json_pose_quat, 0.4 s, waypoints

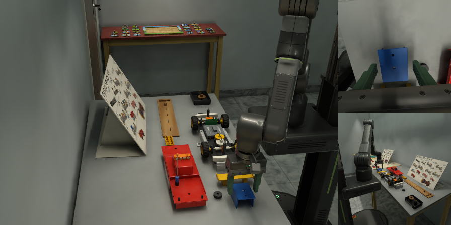R 335 341 51, 0 0 -100, 100 1 0, 72. Base. Camera 673 1165 776, -11 -88 -47, -99 13 0
{"arm": {"position": [0.335, 0.341, 0.051], "rotation": [0.000, 0.703, 0.711, -0.002], "gripper": 0.072}, "base": [0.000, 0.000, 0.000]}

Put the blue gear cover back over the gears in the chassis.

{"arm": {"position": [0.335, 0.341, 0.040], "rotation": [0.000, 0.703, 0.711, -0.003], "gripper": 0.045}}
